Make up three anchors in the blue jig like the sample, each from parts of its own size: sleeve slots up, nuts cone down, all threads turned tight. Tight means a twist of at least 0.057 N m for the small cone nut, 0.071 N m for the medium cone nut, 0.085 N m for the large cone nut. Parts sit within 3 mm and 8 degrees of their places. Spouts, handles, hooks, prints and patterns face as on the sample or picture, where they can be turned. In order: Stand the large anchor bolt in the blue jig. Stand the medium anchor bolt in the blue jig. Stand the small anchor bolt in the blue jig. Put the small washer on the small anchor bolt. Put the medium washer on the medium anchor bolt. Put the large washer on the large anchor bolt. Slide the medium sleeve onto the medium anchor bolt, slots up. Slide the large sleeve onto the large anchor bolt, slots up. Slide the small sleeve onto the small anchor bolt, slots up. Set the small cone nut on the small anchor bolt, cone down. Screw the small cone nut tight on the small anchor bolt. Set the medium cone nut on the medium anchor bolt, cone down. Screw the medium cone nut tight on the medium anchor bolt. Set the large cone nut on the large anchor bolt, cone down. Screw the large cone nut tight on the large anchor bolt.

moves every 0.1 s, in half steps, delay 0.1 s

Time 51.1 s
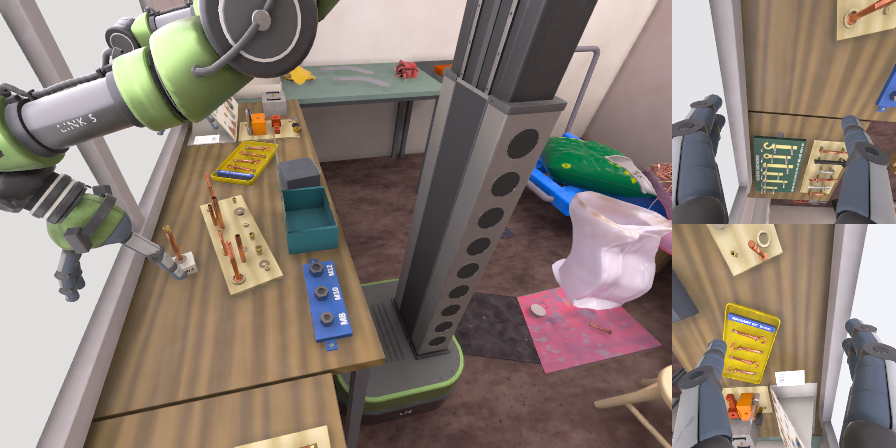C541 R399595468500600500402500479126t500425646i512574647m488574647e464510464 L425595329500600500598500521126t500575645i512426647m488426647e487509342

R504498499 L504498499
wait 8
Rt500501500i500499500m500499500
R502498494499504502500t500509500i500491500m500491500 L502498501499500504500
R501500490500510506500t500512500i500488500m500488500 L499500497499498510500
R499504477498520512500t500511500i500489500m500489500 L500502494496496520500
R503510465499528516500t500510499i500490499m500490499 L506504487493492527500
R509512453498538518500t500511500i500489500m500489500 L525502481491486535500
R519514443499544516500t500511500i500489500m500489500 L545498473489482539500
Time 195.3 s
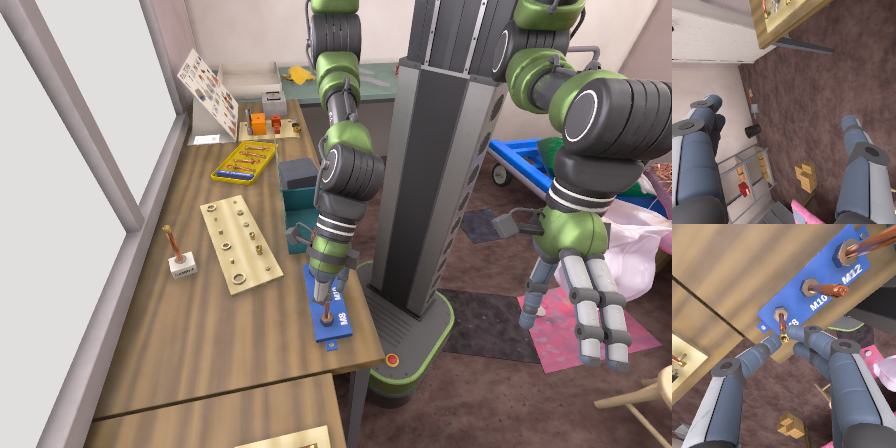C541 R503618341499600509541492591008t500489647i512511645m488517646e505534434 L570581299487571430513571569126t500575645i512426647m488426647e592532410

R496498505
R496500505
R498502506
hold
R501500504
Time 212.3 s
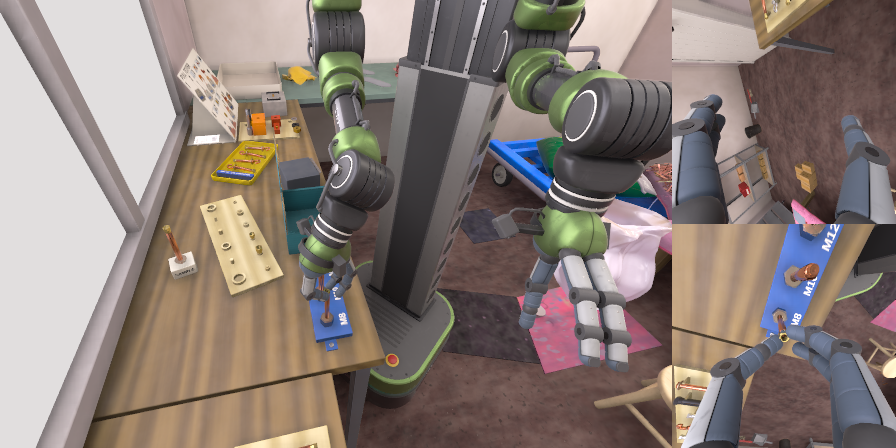C541 R502618341505600507590492543006t500490645i512511645m488516646e506531425 L570581299487570430513571569126t500575645i512426647m488426647e592532410

R489498503499664502500
R489498507501666503500
R491498509501666503500
R492498510501666503500
R494498513502666501500
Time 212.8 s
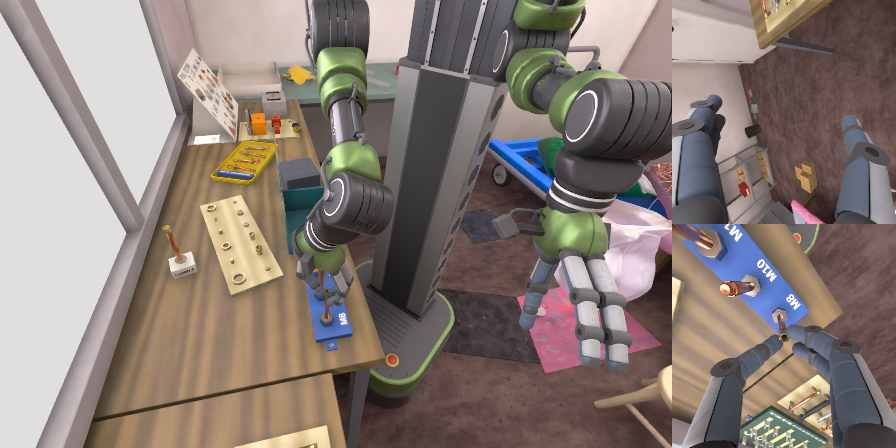C541 R501618341508600498579492439006t500491645i512511645m488516646e506525410 L570581299487571430513571569126t500575645i512426647m488426647e592532411

R496498513502666501500
R497498514502666501500
R499498515503666499500
R502498513503664499500
R504498512501664498500
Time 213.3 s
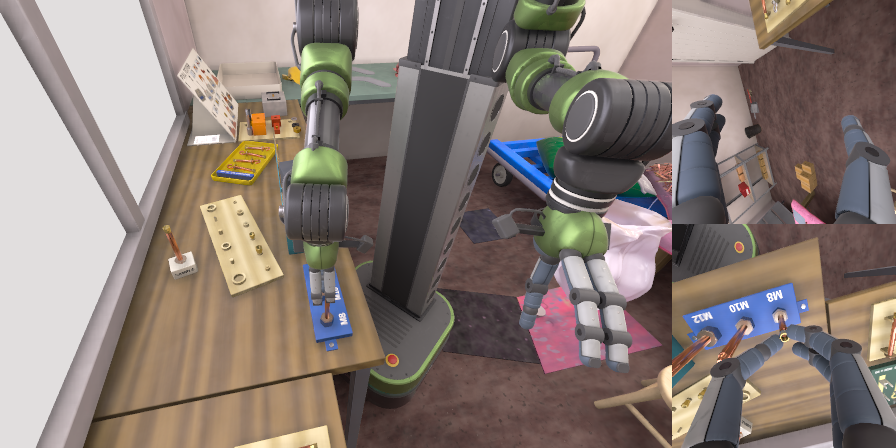C541 R501619343502600491482492402006t500491645i512511645m488516646e500523408 L570581299487571430513571569126t500575645i512426647m488426647e592532411

R507498511501666498500
R509498509501666498500
R510498508501666498500
R511498506499666497500
R512498502499666497500
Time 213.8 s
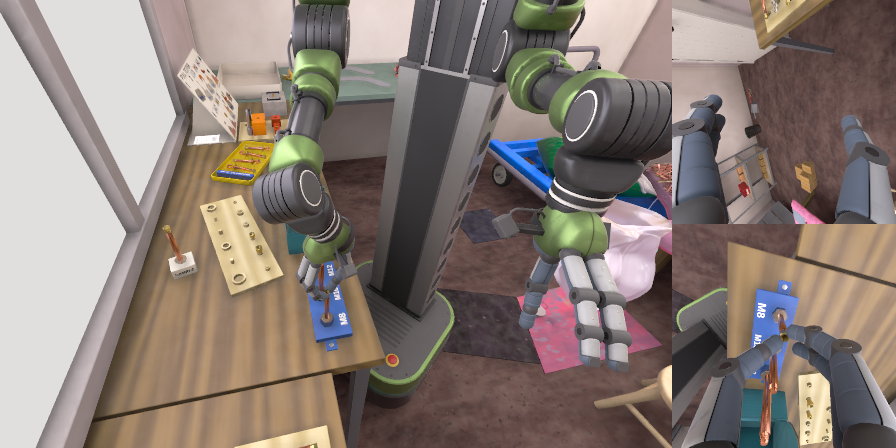C541 R502619343493600494405491471006t500491645i512511645m488516646e499530422 L570581299487570430513571569126t500575645i512426647m488426647e592532411

R513498500499666497500
R511498497499664497500
R509498497496658499500
R508498496496638499500
R506498496494612498500
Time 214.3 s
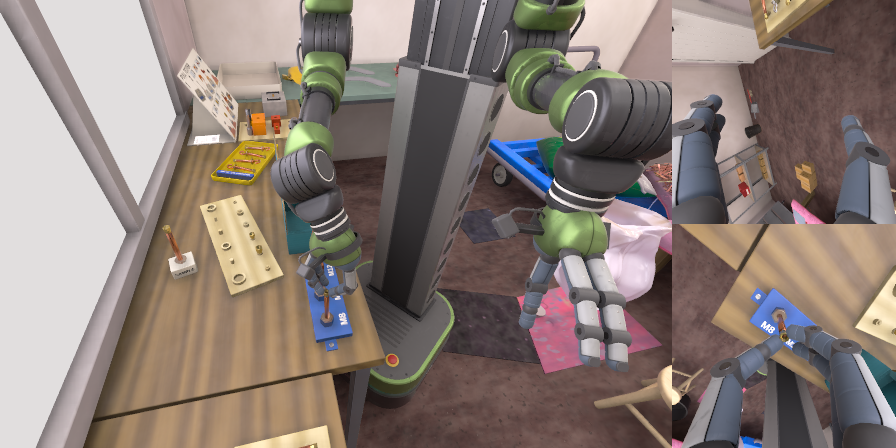C541 R503619343491600504428491569006t500490645i512511645m488516646e501534435 L570581299487570430513571569126t500575645i512426647m488426647e592532411

R506498496496574499500
R503498497496540499500
hold
hold
hold
